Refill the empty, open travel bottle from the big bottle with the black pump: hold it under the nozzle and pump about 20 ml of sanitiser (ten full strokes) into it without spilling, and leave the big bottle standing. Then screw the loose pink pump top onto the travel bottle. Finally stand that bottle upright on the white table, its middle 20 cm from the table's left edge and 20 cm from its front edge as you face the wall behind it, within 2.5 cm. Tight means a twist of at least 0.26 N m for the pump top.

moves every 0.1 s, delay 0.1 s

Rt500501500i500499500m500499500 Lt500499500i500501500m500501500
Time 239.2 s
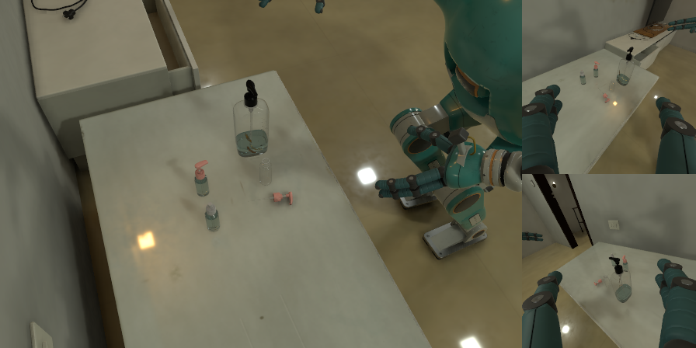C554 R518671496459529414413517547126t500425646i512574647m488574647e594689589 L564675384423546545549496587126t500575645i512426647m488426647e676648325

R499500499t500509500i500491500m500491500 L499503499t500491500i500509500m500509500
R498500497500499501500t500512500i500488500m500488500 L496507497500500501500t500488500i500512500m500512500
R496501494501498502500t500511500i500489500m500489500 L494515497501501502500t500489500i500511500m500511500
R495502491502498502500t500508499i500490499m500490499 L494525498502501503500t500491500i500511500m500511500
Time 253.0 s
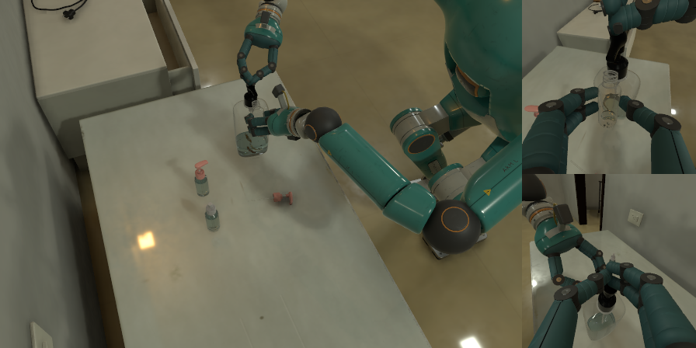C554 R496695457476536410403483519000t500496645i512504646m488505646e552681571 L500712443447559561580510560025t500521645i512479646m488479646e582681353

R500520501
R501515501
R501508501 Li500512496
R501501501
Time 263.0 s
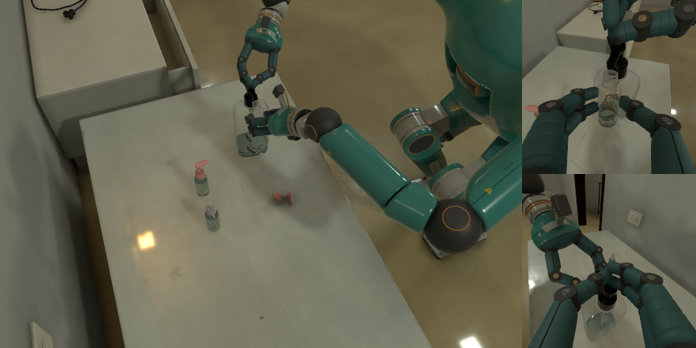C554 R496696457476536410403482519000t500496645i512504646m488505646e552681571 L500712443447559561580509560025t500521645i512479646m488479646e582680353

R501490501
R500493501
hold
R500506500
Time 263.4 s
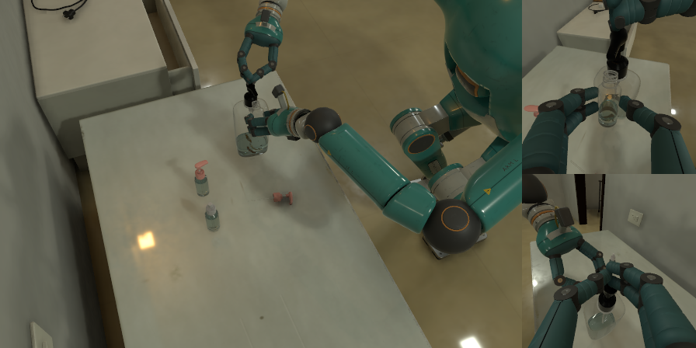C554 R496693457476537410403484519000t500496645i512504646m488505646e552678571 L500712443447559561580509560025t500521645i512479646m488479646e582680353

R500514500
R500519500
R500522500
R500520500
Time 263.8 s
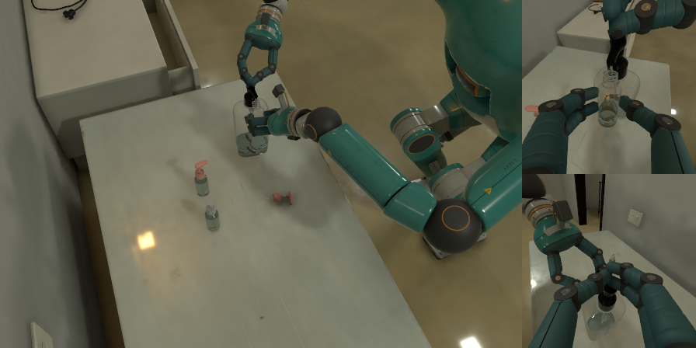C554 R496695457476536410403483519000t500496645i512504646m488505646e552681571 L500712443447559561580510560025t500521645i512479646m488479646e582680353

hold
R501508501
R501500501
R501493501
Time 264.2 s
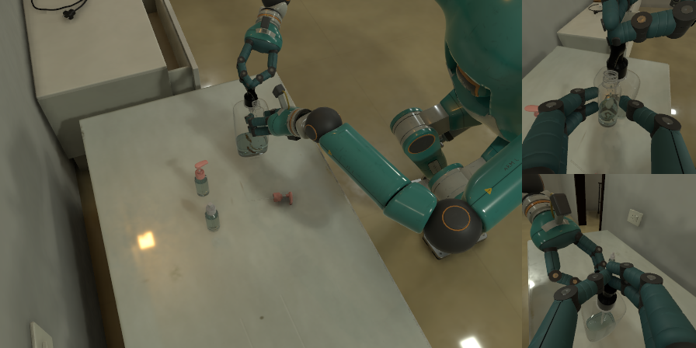C554 R496696457476535410403482519000t500496645i512504646m488506646e553682571 L500712443447559561580510560025t500521645i512479646m488479646e582680353

R501491501
R501494500
hold
R500499500
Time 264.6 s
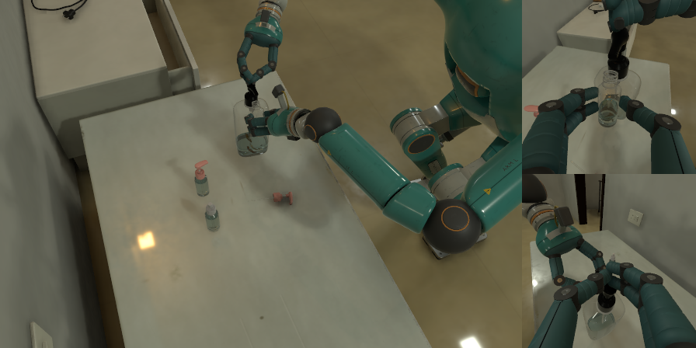C554 R496693457477537410403484519000t500496645i512504646m488505646e552679571 L500712443447559561580509560025t500521645i512479646m488479646e582680353

hold
hold
hold
hold
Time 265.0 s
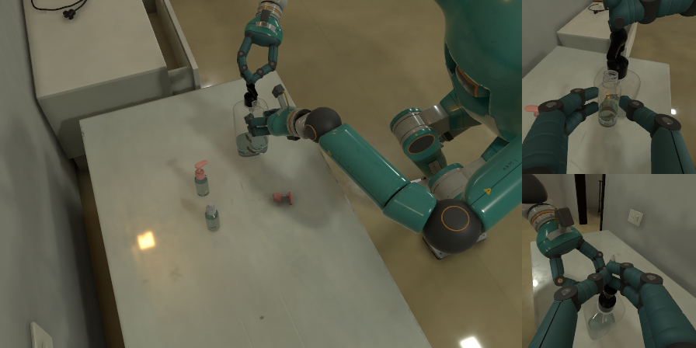C554 R496693457477537410403484519000t500496645i512504646m488505646e552679571 L500712443447559561580509560025t500521645i512479646m488479646e582680353

L501500500
hold
hold
hold
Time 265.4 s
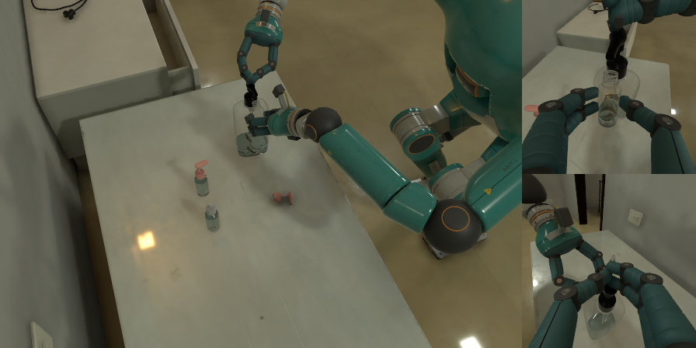C554 R496693457477537410403484519000t500496645i512504646m488505646e552679571 L500712443447559561580509560025t500521645i512479646m488479646e582680353

hold
R500498500500501499500 L502500496
R500496500501502498500 L504501491
R501493499502504498500t500494501i500506501m500505501 L508503481501499500500
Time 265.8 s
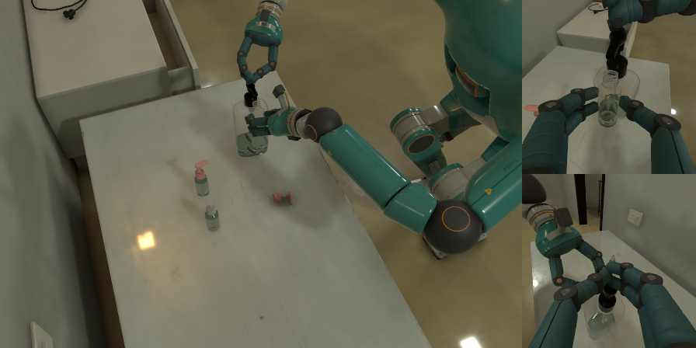C554 R496692457476537410403484519000t500496645i512504646m488505646e552678571 L500712443447559561580509560025t500521645i512479646m488479646e582680352

R501491499503506497500t500480501i500519501m500519501 L512505473
R503490496504508495500t500475501i500522501m500522501 L516509464503498501500
R505492492504509493500t500476500i500524500m500524500 L518512458505498503500t500487496e536503469
R507497486505511492500 L519515455506497503500e541502468
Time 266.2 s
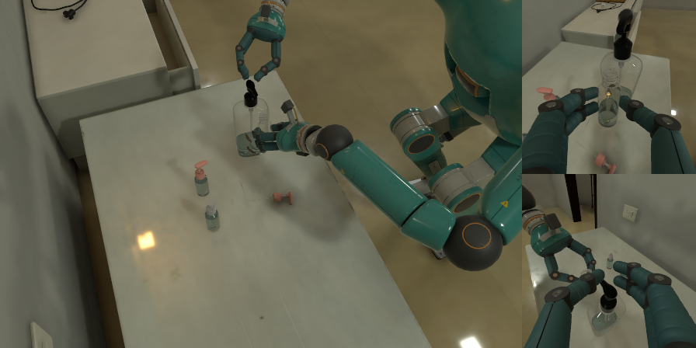C554 R497689456471542414404488527020t500481646i512518647m488517647e550669572 L505714432446557561578509561025t500521645i512479646m488479646e591682344

R509502482505513491500 L520516454507496504500e543502471
R511505478505514491500 L520517454508496504500
R512507475506515491500 L520517453507496504500
R512508473506515490500 L520517453507496504500
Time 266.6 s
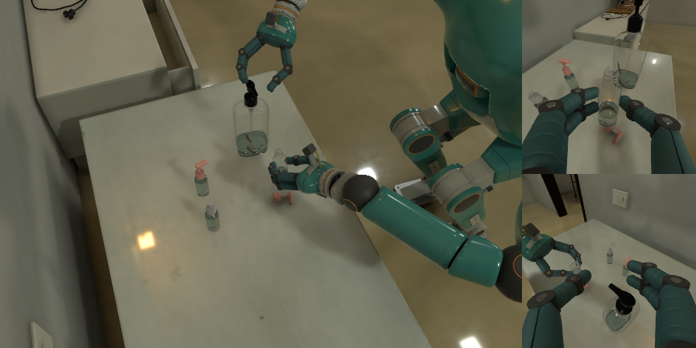C554 R500689449462553424410497543049t500466646i512533647m488533647e543671564 L514721412439547564575507566025t500521645i512480646m488479646e609682331

R512508473506515490500e474515453 L520517454507496504500
R512509474507515490500 L519518454508496504500
R511511476507515491500 L519517454508496505500
R510517478507514491500 L520518454507496505500
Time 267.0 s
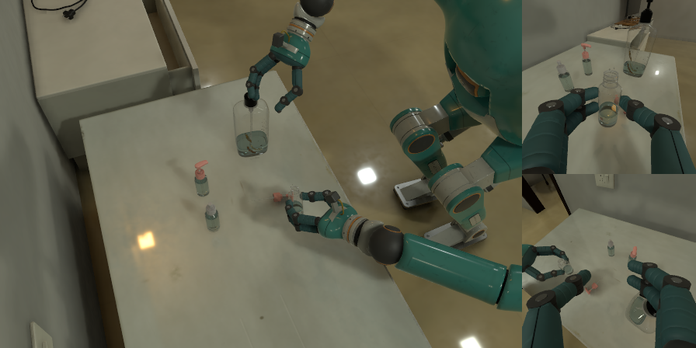C554 R505693438455565439422504562050t500466646i512533647m488533647e532679544 L522728391433537564570503571025t500521645i512480646m488479646e630691327

R509521480506514491500 L519516454507496504500
R508526482506515490500 L518515459506496504500
R507529484506515490500 L515513466505497504500
R507531486507514491500e499511464 L510509476504498503500
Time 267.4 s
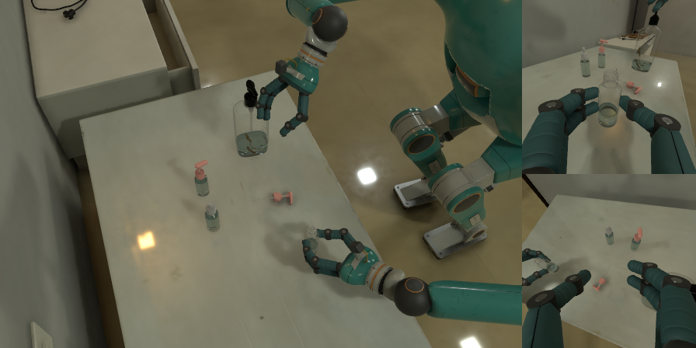C554 R509702429453577456438507578050t500466646i512533647m488533647e527684524 L531735372427526564566500575025t500521645i512480646m488479646e647705333

R506532486507514491500e501510466 L506505485503498501500
R506532485506515491500e504511467
R506532485506515491500 L500500499
R506533486506514491500
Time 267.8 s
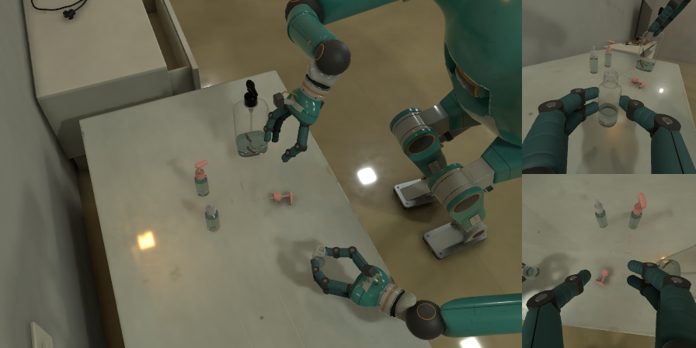C554 R512716423457586474458506591050t500466646i512533647m488533647e528689509 L534738364425521563564498577025t500521645i512480646m488479646e651708335

R506533486506514491500
R505532488505512492500 L500500500
R504531489504510493500e508509480
R503529493503507495500e507507487
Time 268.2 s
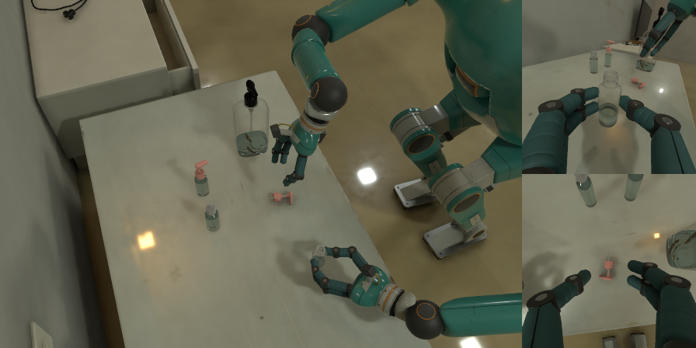C554 R515732417466594491480502598050t500466646i512533647m488533647e533696494 L534738364425521563564498577025t500521645i512480646m488479646e650709335

R501524496502504497500
R501517498500502499500
R500511499
R500504500
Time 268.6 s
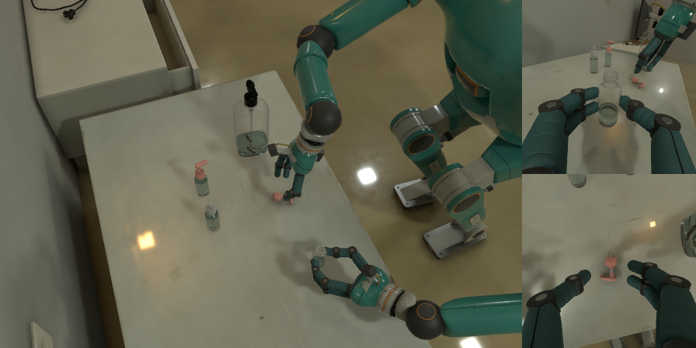C554 R516741416470595496486500599050t500466646i512533647m488533647e535698492 L534738364425521563564498577025t500521645i512480646m488479646e651708335

hold
hold
hold
R499503500t500505500i500495500m500494500
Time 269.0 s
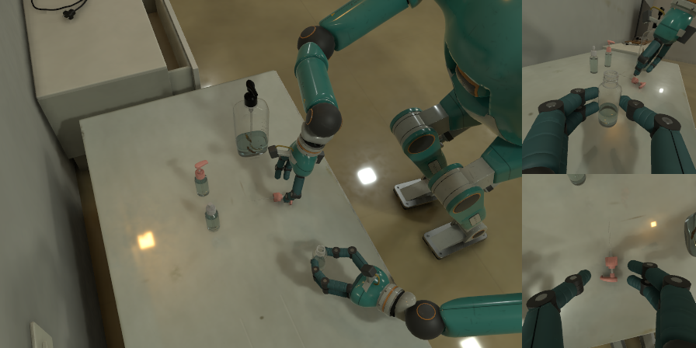C554 R516742416469595495486501599050t500466646i512533647m488533647e535699492 L534738364425521563564498577025t500521645i512480646m488479646e650708335

R498506501
R497510502t500505500i500495500
R496513503500499500500t500502499i500498499m500498499
R495516502t500507499i500495499m500495499
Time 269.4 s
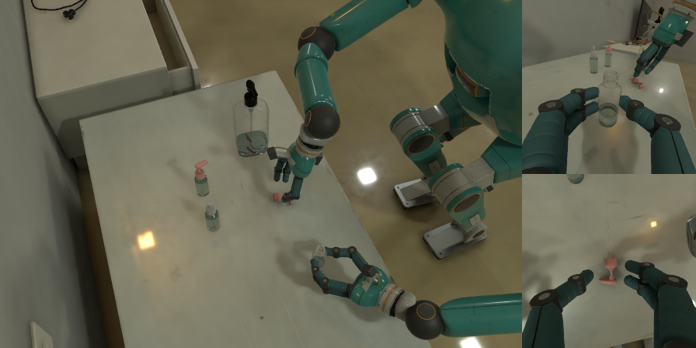C554 R515745416469595495486500599040t500471646i512529647m488528647e536700493 L534738364425521563564498577025t500521645i512480646m488479646e650708335

R495517502t500503499i500498499m500497499
R496514501t500507498i500494499m500494499
R497510500500499500500t500502501i500498501m500498501
R498507500t500503501i500497501m500497501e504507499
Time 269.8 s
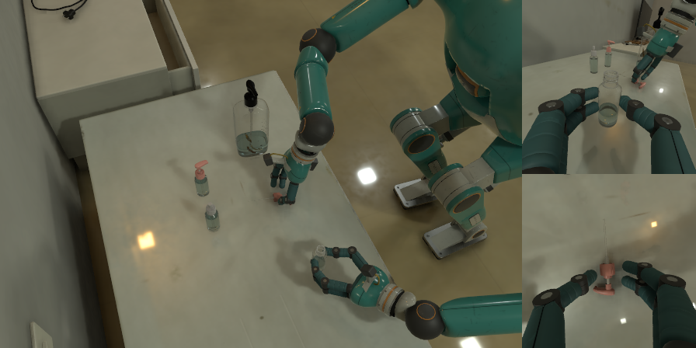C554 R513751417469595495485500599032t500475644i512526646m488524646e537702494 L534738364425521563564498577025t500521645i512480646m488479646e650708335

R499504500i500497501m500497501e505508498
Rt500504500i500495500m500495500e503505499
R500501500t500505500i500495500m500495500
Rt500505500i500495500m500495500
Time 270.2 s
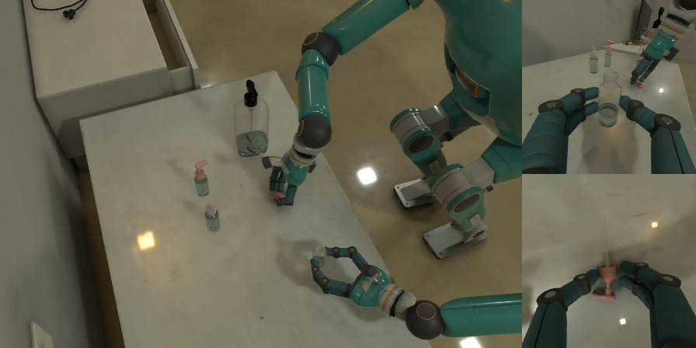C554 R512753417470595495485500599024t500479645i512521647m488520647e538705494 L534738364425521563564498577025t500521645i512480646m488479646e651709335

Rt500504500i500495500m500495500
Rt500505500i500495500m500495500
Rt500499500i500499500m500495500
R500498500t500505498i500496498m500497499
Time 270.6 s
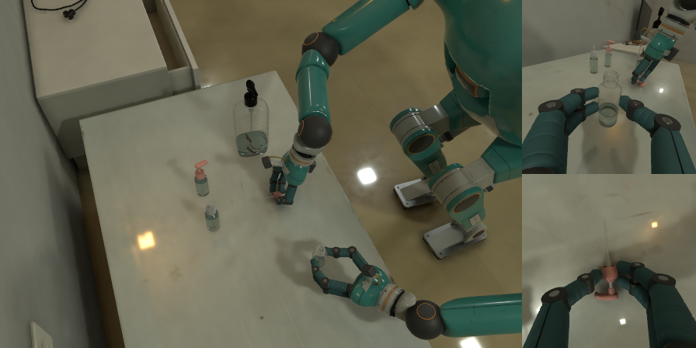C554 R512753417469595495484500599016t500483646i512517647m488516647e538705494 L534738364425521563564498577025t500521645i512480646m488479646e651709335

R500494500t500510495i500492496m500494497e502502498
R499488500t500513495i500491497m500493497 Lt500487496i500511497m500510497
R500483500t500510497i500493498m500495498
R500477500t500509497m500495498
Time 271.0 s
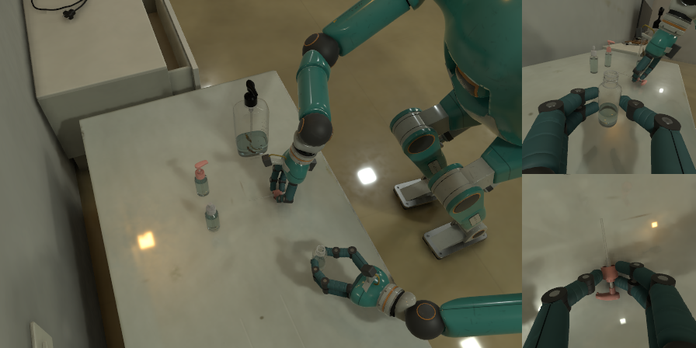C554 R512750417470595495485500599014t500484645i512516646m488514646e539705494 L534738364425521563564498577025t500521645i512480646m488479646e651709335

R500473500i500492497
R500475500m500494498
R500480500
R500487500
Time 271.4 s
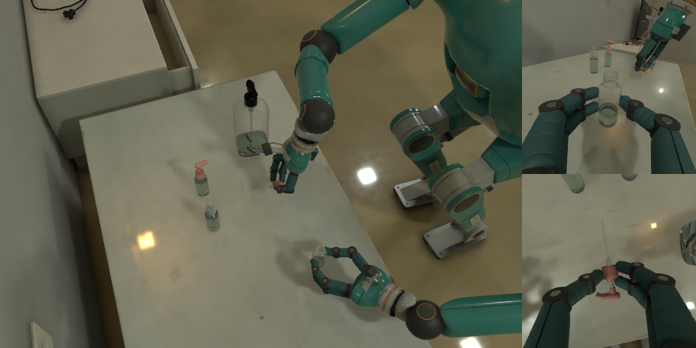C554 R512740417469595495485501599014t500484645i512517646m488515646e537702492 L534738364425521563564498577025t500521645i512480646m488479646e651709335

R500491500
hold
hold
hold
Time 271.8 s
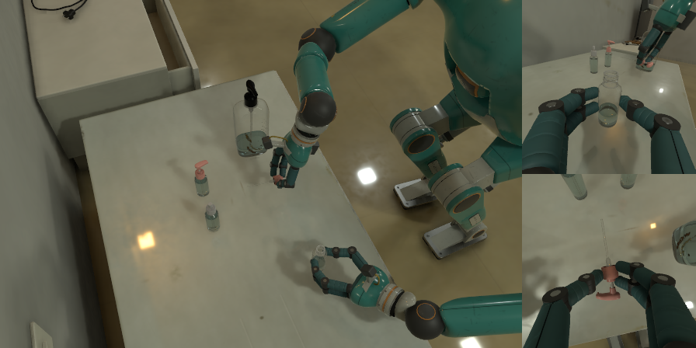C554 R512736417469595495485500599014t500484645i512517646m488515646e536700492 L534738364425521563564498577025t500521645i512480646m488479646e651709335

R500499499501498501500
R501498498502494502500
R502496497502489504500e495493502
R502494497503484505500
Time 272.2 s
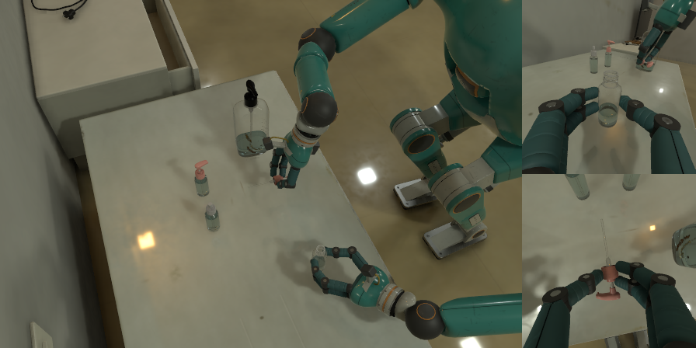C554 R513735416468595495481499598014t500484645i512517646m488515646e536699491 L534738364425521563564498577025t500521645i512480646m488479646e651709335

R503491495505478507500
R504489494506474509500
R504489493506472510500
R504489493506470510500e491485506
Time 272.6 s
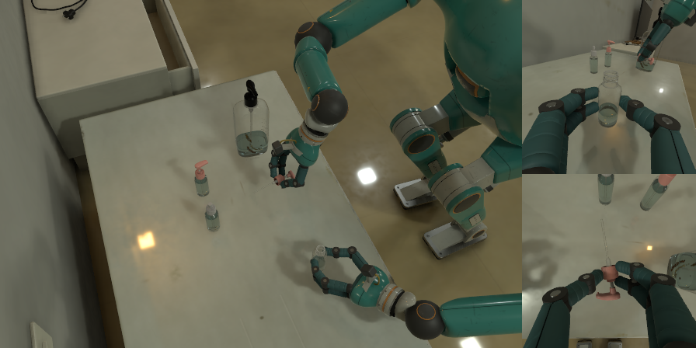C554 R514731414461591490452489587014t500484645i512517646m488515646e533695493 L534738364425521563564498577025t500521645i512480646m488479646e651709335

R504488493506470510500e491484508
R504488493506470510500t500510496i500491497m500493497e492485508
R504488493507470510500t500511495i500490496m500492497e492485508
R504488494507470510500t500510496i500491497m500493498e492485509
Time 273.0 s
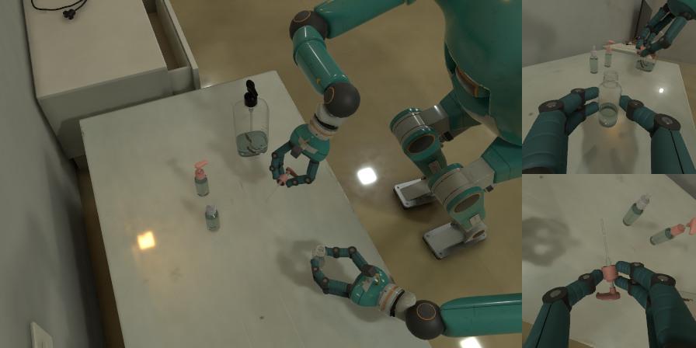C554 R515726411454586479422472556014t500484645i512517646m488515646e529689496 L534738364425521563564498577025t500521645i512480646m488479646e651708335

R504488493506469510500t500511495i500490496m500492497e493485510
R503488493506469510500t500513495i500489496m500491497e493484510
R503488494506470510500e493483510
R504488494507470511500e494483510
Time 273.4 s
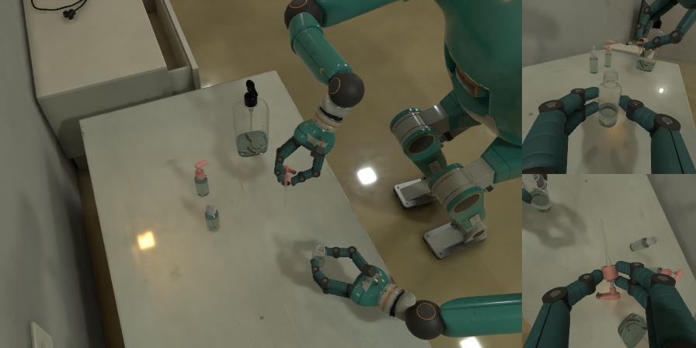C554 R517720407454581464412453507013t500485645i512516646m488514646e525681501 L534738364425521563564498577025t500521645i512480646m488479646e651709335

R503488493507470511500e495483509
R503488493506470510500t500511495m500492497e495483509
R503488493506469510500t500512495m500491497e495483509
R503488493506469510500t500508497i500492498m500494498e496482508
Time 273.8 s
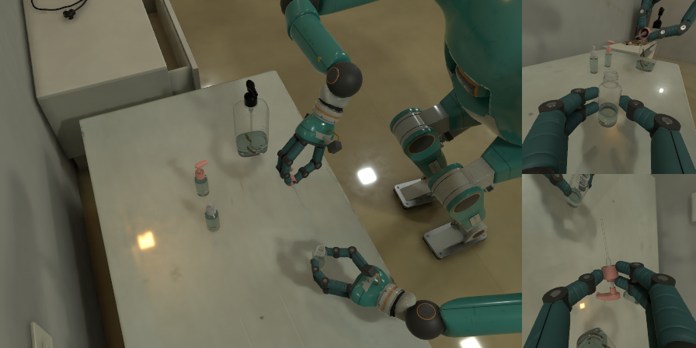C554 R519716404459578453424442469013t500485645i512516646m488514646e524675504 L534738364425521563564498577025t500521645i512480646m488479646e650709335

R503487493507470510500t500509497
R503487493507470510500t500508497
R502488492506469511500
R503488492506469511500i500492497
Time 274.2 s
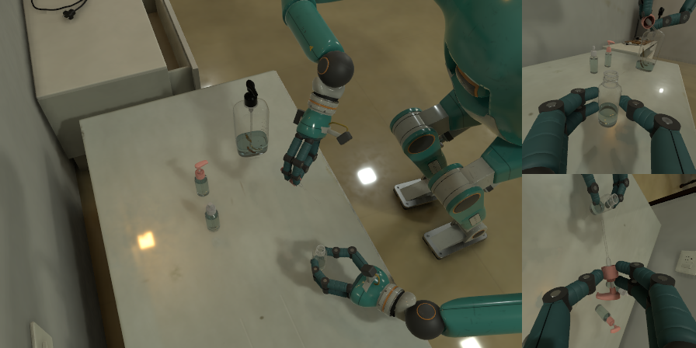C554 R520710401471578445456438435014t500484645i512517647m488514646e522667506 L534738364425521563564498577025t500521645i512480646m488479646e651709335

R503488492506470511500
R503488492505471512500t500509496i500491497e499483496
R504490490503473515500i500492497
R506492489501475518500
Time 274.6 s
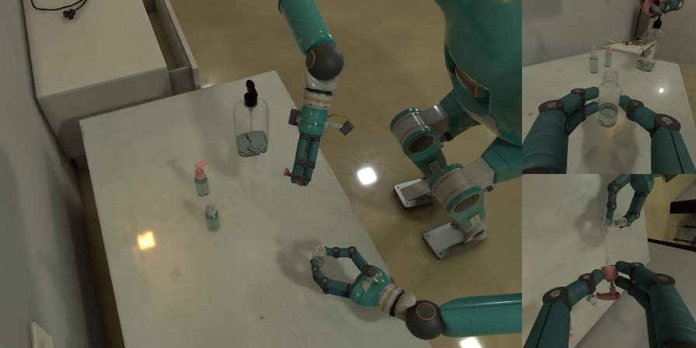C554 R522705397483579441500441420014t500484645i512517647m488514646e521660506 L534738364425521563564498577025t500521645i512480646m488479646e651709335

R508495487498477520500t500509497
R508497485494480522500
R509500484491481524500
R510500483490482525500
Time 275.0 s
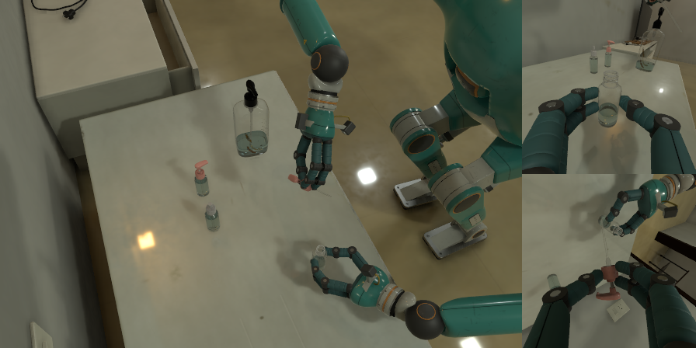C554 R525702391482572433544445429014t500484645i512516647m488514646e521659504 L534738364425521563564498577025t500521645i512480646m488479646e651709335

R509500483489483526500
R509501483488483525500
R509501483488483525500t500510496e502518500
R508502484489484524500t500509496m500495498e503517499
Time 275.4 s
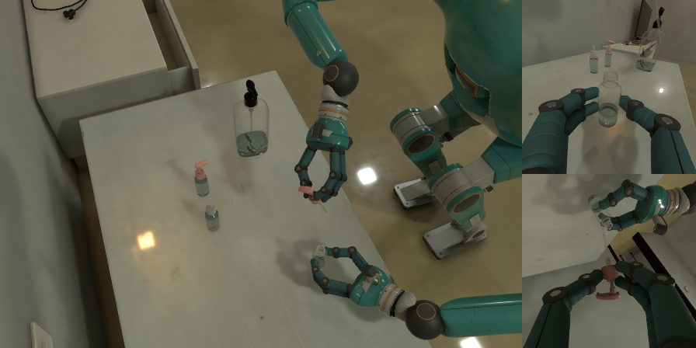C554 R529702383479549416582462457014t500484645i512516647m488514646e522668504 L534738364425521563564498577025t500521645i512480646m488479646e651709335

R507504486491486521500e504519499
R505505489492488518500e504520499
R503506492494491513500e503518500
R502506494496494508500
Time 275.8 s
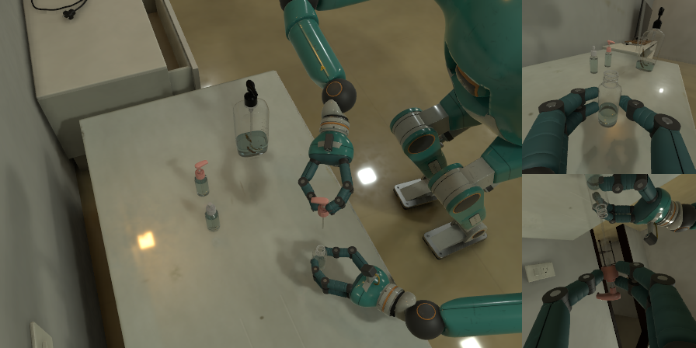C554 R532703377484533407596483477014t500485645i512517647m488515646e523674503 L534738364425521563564498577025t500521645i512480646m488479646e650708335

R501505496498497504500
R501504499499499502500
hold
hold
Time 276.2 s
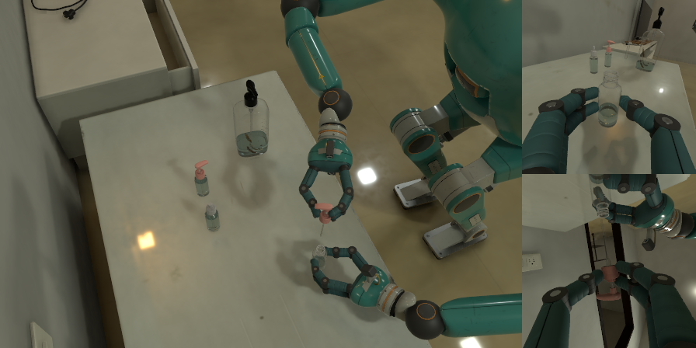C554 R533705375487529405598491483014t500485645i512517647m488515646e524678503 L534738364425521563564498577025t500521645i512480646m488479646e651709335

hold
hold
R499500497
R499501495
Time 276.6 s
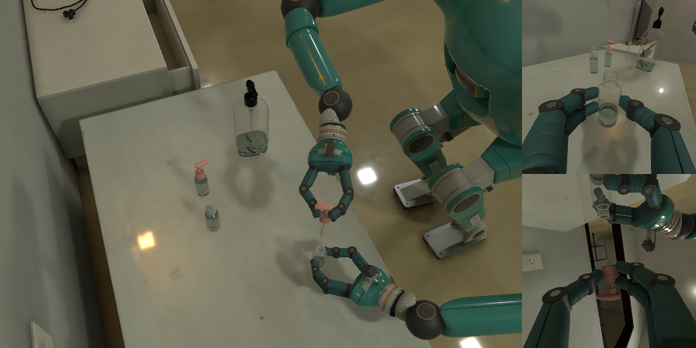C554 R533705375487528405598491483014t500485645i512517647m488515646e524679503 L534738364425521563564498577025t500521645i512480646m488479646e651709335

R500502492
R500503490500500499500
R500505490
R499508492
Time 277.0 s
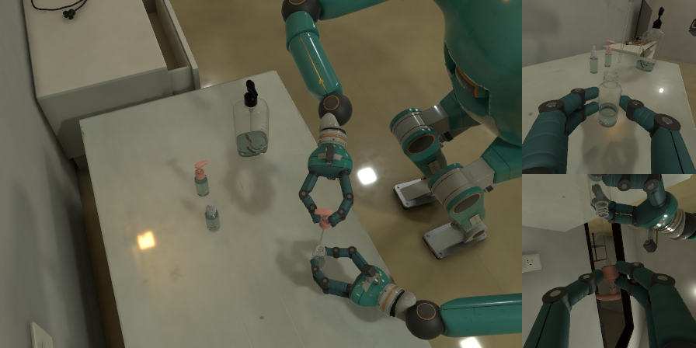C554 R533706372487528405598490483014t500485645i512517647m488515646e525679500 L534738364425521563564498577025t500521645i512480646m488479646e651709335

R499511495
R500514498
R500519500
R501522500
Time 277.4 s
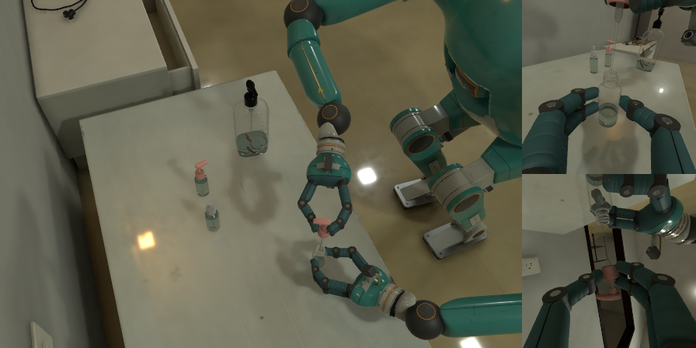C554 R532711370487529405598490483014t500485645i512517647m488515646e526683498 L534738364425521563564498577025t500521645i512480646m488479646e651709335

R500522500
R500520501
R501515500
R500509500
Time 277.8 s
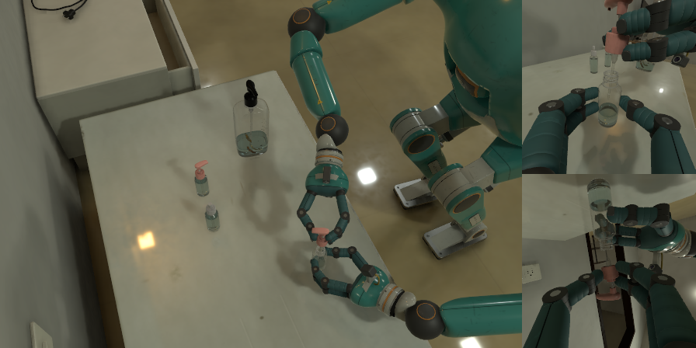C554 R533721370487529405598490483014t500485645i512517647m488515646e530692498 L534738364425521563564498577025t500521645i512480646m488479646e651709335

R499504500
hold
hold
hold
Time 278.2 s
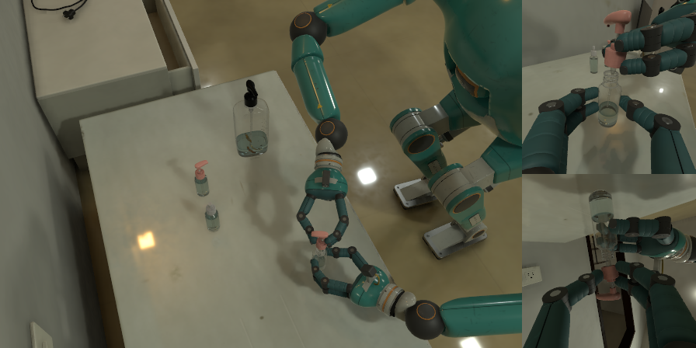C554 R533723370487528405598490483014t500485645i512517647m488515646e530693498 L534738364425521563564498577025t500521645i512480646m488479646e651709335

R500500500501500499500
R500500499502500498500
R500502498502500498500
R500503497503500497500
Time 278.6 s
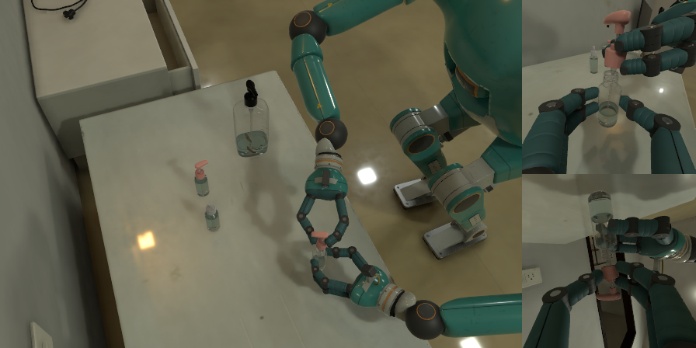C554 R533723370487530405598489483014t500485645i512517647m488515646e530691498 L534738364425521563564498577025t500521645i512480646m488479646e651709335

R500505498 Lt500486495m500509498
R500506499501500499500
R501508500
R500507500
